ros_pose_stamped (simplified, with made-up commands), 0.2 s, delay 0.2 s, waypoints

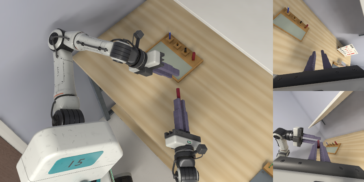R 441 187 254, 25 97 0, 69 -18 -71, 12. L 462 318 236, 66 -10 -74, 67 -36 65, 23. Camera 229 -317 1404, 6 46 -89, 96 -28 -8
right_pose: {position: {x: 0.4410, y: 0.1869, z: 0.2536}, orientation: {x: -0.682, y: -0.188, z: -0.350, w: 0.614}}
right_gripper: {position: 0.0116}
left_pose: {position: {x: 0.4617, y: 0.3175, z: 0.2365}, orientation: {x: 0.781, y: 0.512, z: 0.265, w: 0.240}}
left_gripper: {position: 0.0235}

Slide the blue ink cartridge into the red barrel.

right_pose: {position: {x: 0.4413, y: 0.1868, z: 0.2537}, orientation: {x: -0.682, y: -0.189, z: -0.347, w: 0.616}}
right_gripper: {position: 0.0002}
left_pose: {position: {x: 0.4710, y: 0.3723, z: 0.2137}, orientation: {x: 0.820, y: 0.458, z: 0.296, w: 0.172}}
